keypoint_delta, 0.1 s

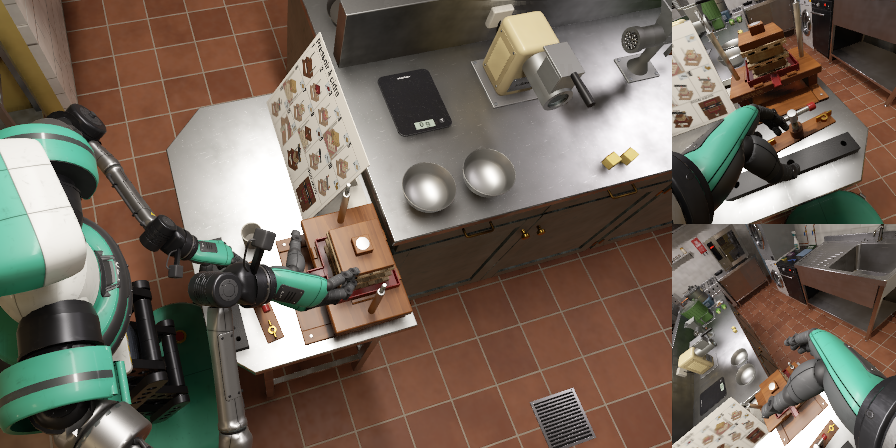R 59 888 352, 34 56 76, 84 18 -51, 96, tips 15 -12 123, 21 106 124, 4 106 125, -13 107 122, -28 104 102. L -148 1314 442, 15 92 -36, -95 3 -32, 56, tips 15 -11 124, 24 -82 126, 6 -82 125, -10 -40 66, -21 -39 60. Base. Camera 1424, 8 90 42, 100 -9 0

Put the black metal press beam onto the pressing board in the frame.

R500500500 L496527504492500500500502503t500500500i500500500m500499500r500500500l500500500
